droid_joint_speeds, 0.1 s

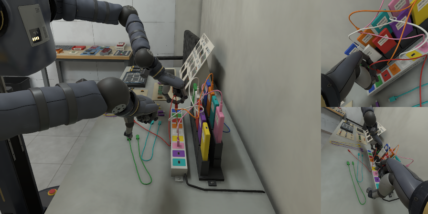R joints 42 66 -57 112 104 -44 -36, 452 -179 911, -2 28 -96, 45 86 25, 44, tips 15 6 120, 15 87 121, 6 43 74, -10 41 65, -21 39 59. L joints 79 35 -109 105 24 -61 90, 572 108 848, 15 2 -99, -98 11 -15, 0, tips 16 -38 106, 19 -53 109, 6 -45 63, -10 -43 56, -22 -42 51. Torso joints 705. Base. Camera 536 -781 1265, -3 90 -44, 100 4 1

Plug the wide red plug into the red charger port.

[-0.02, 0.14, 0.04, 0.00, 0.08, -0.13, -0.15, 0.55, 0.000, 0.000, 0.000, 0.000, 0.000, 0.000, 0.000, 0.000, 0.000, 0.000, 0.000, 0.000, 0.000, 0.000, 0.000, -0.20, -0.10, 0.08, -0.26, 0.08, 0.02, 0.15, 1.00, 0.000, 0.000, 0.000, 0.000, 0.000, 0.000, 0.000, 0.000, 0.000, 0.000, 0.000, 0.000, 0.000, 0.000, 0.000, 0.000, 0.000, 0.000, 0.00]
